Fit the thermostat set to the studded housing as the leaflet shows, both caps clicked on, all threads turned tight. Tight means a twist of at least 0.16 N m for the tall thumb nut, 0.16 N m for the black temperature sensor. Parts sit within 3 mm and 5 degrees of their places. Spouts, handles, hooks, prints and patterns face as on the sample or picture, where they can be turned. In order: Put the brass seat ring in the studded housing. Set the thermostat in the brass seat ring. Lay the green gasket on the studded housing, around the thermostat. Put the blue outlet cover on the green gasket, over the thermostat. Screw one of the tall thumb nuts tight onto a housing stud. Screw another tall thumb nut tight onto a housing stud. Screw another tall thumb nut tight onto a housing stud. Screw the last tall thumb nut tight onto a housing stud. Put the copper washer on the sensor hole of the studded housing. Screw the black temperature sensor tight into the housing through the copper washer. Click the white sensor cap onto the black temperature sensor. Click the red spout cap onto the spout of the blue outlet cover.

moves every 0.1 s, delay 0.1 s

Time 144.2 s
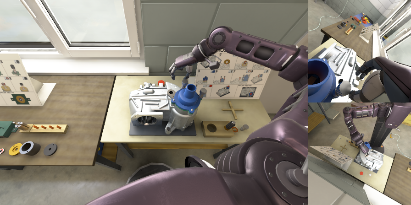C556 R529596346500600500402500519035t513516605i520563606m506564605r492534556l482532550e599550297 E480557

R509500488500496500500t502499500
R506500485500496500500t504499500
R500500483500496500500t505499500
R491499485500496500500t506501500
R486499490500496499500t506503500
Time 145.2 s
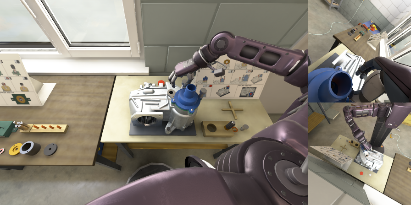C556 R529596336500600501400500504035t516516604i520563606m506564605r492534556l482532550e602550293 E480557

R502500530500495500500
R488500525500495499500
R480500511500496499500
R486499497500496500500
R498499490500496500500
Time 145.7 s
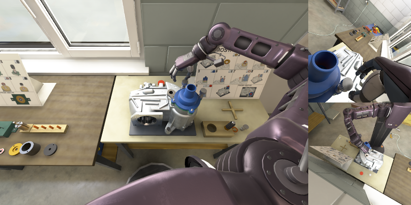C556 R529596345500600500400500496036t513515605i520563606m506564605r492534556l482532550e596551300 E480557

R508500490500496500500
R511500491500496500500
R509500488500496500500t503499500
R504499484500496500500t505499500
R495499484500496500500
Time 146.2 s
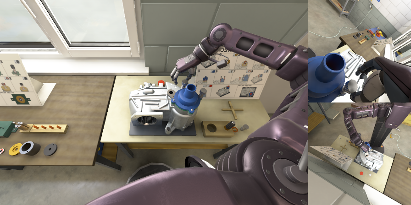C556 R531596341500600500401500489036t509515605i520563606m506564605r492534556l482532550e598551297 E480557

R489499486500496500500t507503500
R490500487500496500500t507506500
R496500489500496500500t506510499
R507499496500496500500t503511499
R516499504500496500500t499507500i500496500m500496501
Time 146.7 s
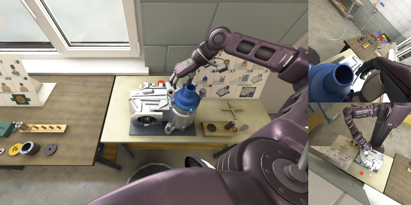C556 R529596335500600501402500482037t516514605i520563606m506564605r492534556l482532550e599551297 E480557

R514500513500496500500t497503500i499495499m500498500e499497503
R506500517500496500500t498514497i499489498m499492498r500500498l501501499e494497510
R499500512500493499500t498504499i499497499m500497499r500500499l501501500
R498500504500490499500t499497501i500496501m500496501r500500501
R497499501500488500500i500502501m500497501r500500501l500500501
